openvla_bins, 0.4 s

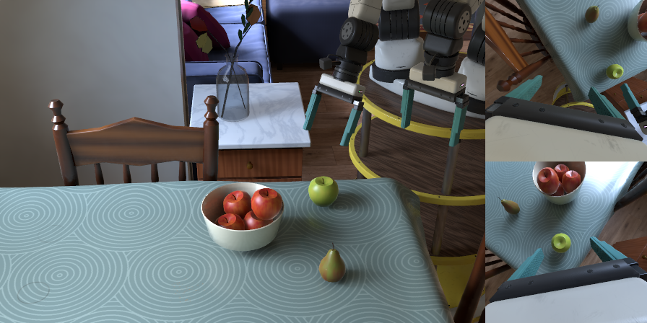R 215 -73 1685, -29 93 22, -72 -36 60, 110. L 416 -69 1456, 2 85 53, -72 -36 59, 110. Camera 1783, -2 -85 -53

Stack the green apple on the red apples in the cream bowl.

140 170 138 115 122 137 255 128 128 128 128 128 128 255
